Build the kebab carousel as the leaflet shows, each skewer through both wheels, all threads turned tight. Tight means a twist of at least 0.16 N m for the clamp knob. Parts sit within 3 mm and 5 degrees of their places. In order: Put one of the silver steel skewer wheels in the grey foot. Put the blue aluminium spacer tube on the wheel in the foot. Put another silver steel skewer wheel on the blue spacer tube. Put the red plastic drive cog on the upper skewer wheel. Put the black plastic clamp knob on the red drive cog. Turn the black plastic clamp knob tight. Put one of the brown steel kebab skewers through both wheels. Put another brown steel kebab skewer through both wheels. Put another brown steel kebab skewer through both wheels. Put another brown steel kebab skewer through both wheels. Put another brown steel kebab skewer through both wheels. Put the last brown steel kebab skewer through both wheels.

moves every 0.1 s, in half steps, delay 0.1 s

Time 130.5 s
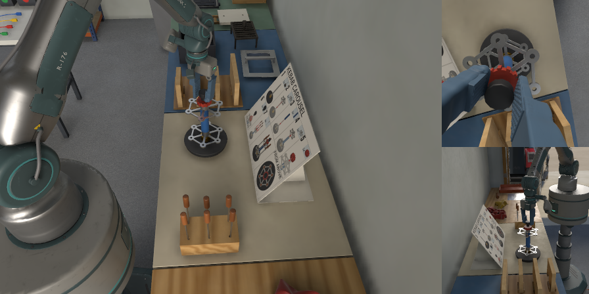C549 R482680465497600500414497550032e446549407

R500498496500500498490
R500498496500500500490
R500498498500506500500
R500498498500520500500
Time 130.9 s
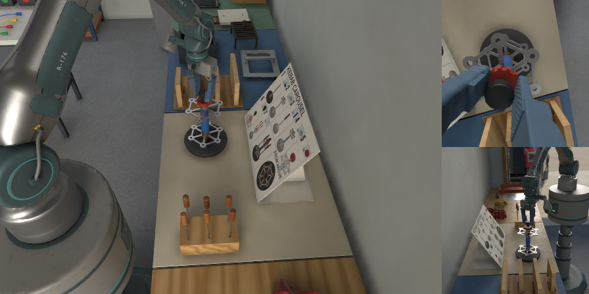C549 R482680465497600500414498552032e446549407

R502498500500530500500
R504498500498534500500
R504498498498534500500
R506498499500534500500
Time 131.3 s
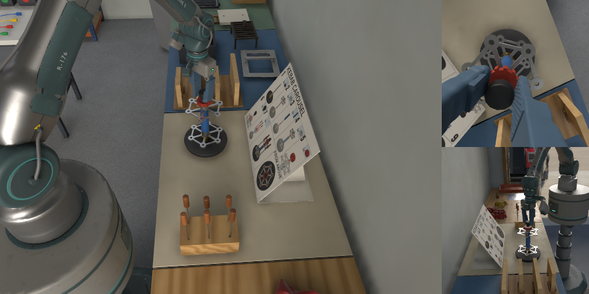C549 R482680466497600500428498570032e447550407

R506498499500532498500
R506498497500532498500
R506498497500526498500
hold
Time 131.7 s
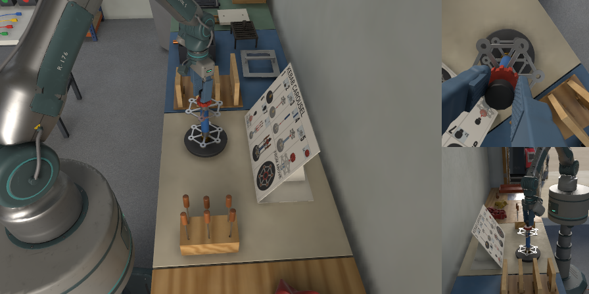C549 R482680467497600500445498584032e447550407

hold
hold
R507498493498506498500
R506498497498516498500
R506498499498524498500
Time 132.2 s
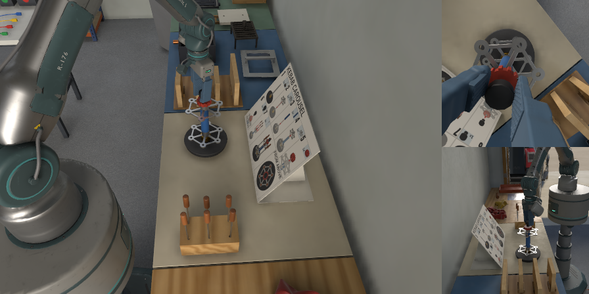C549 R482680467497600500449498586032e447550407

R508498497498528498500
R508498497500530500500
R510498497500530500500
R508498497498524498500
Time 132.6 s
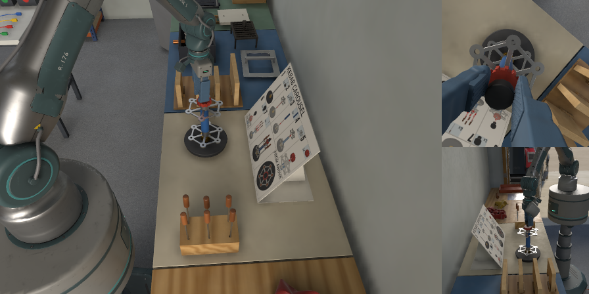C549 R483680468497600501467498594032e447550408

hold
hold
hold
R507498495500508500500
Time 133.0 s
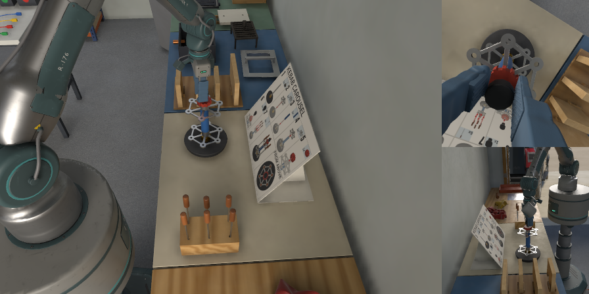C549 R483680468497600501475498597032e447550408

R509498495498520500500
R510498495498530500500
R510498495498534500500
R510498495498536498500
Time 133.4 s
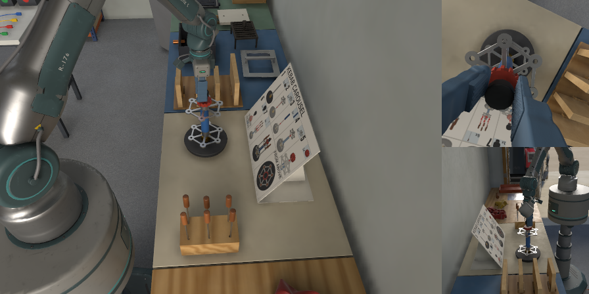C549 R484680469497600502491498600032e448551408

R511498493498536498500
R509498491498528500500
R509498491498514500500
hold
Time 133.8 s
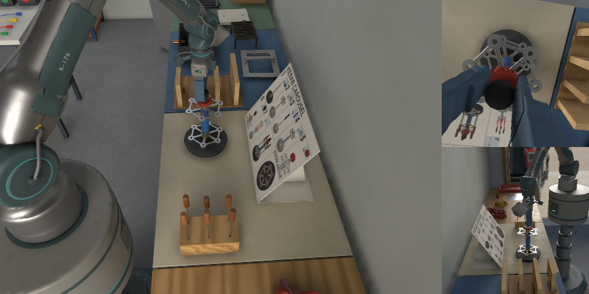C549 R485680469497600502513498599032e448551408

hold
hold
R505498490498508498500
R507498491498520498500
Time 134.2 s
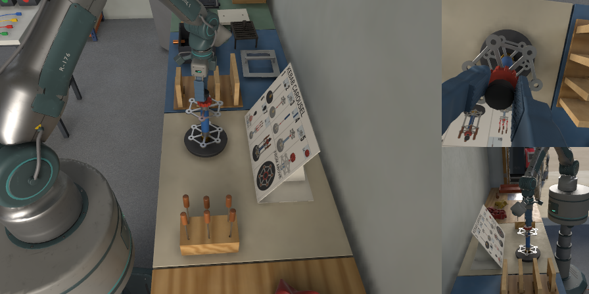C549 R485680469497600503516498599032e448551408

R511498491498530500500
R511498491496536500500
R511500489496538500500
R509500489496536500500
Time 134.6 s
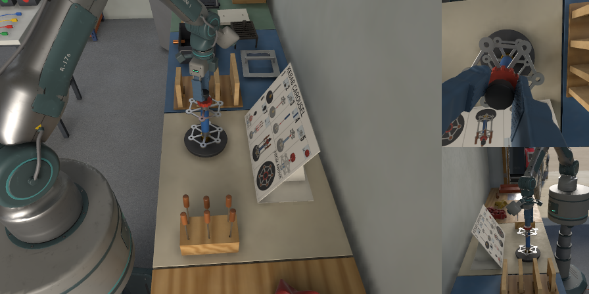C549 R486680469497600503539498592032e449551407

R507500489498528500500
hold
R503500488496504502500
R503500490
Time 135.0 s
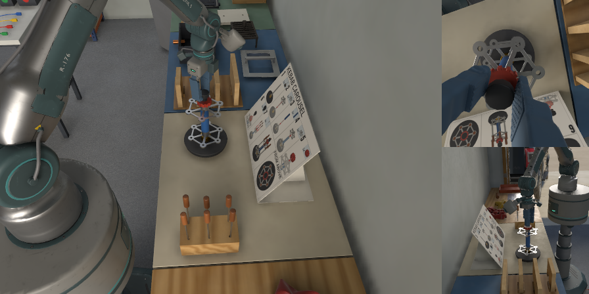C549 R487679469498600504551498586032e449551407

hold
hold
R503500488498506500500
R505500488498518500500
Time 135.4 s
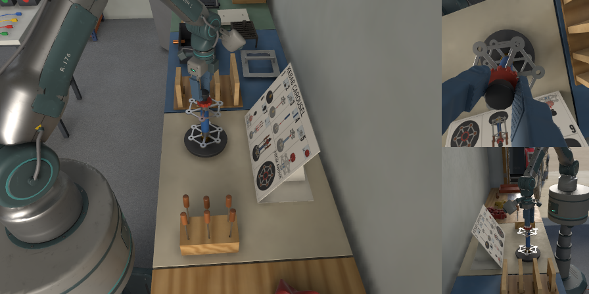C549 R487679469498600504553498585032e449551407

R507500487498528502500
R507500487498532502500
R505500486498532502500
R505500486496532502500
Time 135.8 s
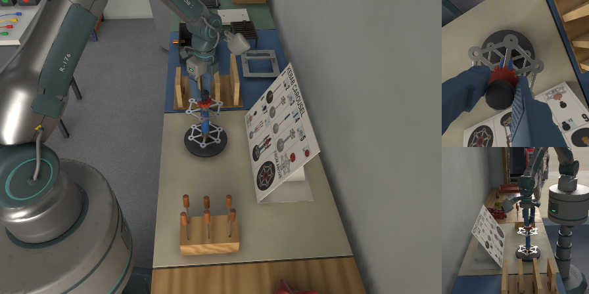C549 R488679468498600505570498571032e449550406

R503500486496532502500
R503500484498534502500
R501500484498526502500
hold
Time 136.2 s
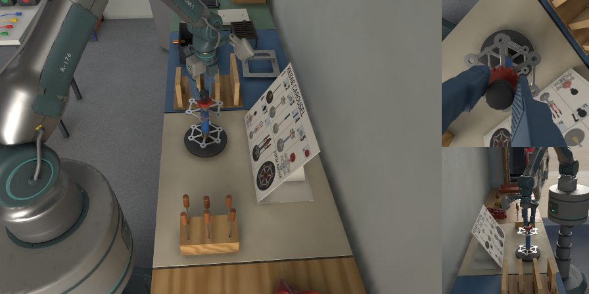C549 R489679468499600505585498553032e449550406

hold
hold
R497502488496506502500
R499500486496518502500
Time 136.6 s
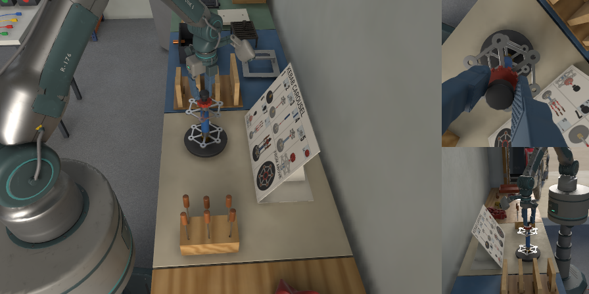C549 R489679468499600505586498551032e449550406

R499500484498526502500
R499500484498528502500
R499500484498528502500
R499500484498530502500
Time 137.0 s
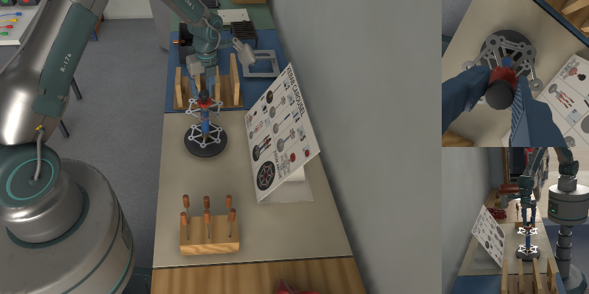C549 R490679467500600505594498533032e449550406

R497500484498530502500
R497500484498530502500
R497500484498522502500
hold
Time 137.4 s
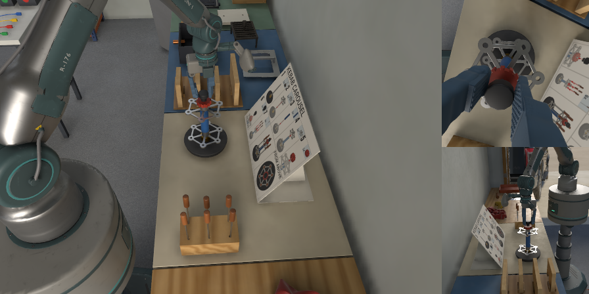C549 R490679466501600505599498513032e449549405

hold
hold
R495502486498508504500
R495502484498520504500
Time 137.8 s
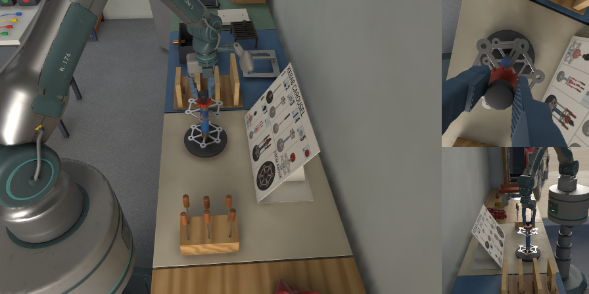C549 R490679466501600505600498509032e449549405

R495502484498528504500
R495502484498530504500
R495502484500532504500
R494502481500532504500
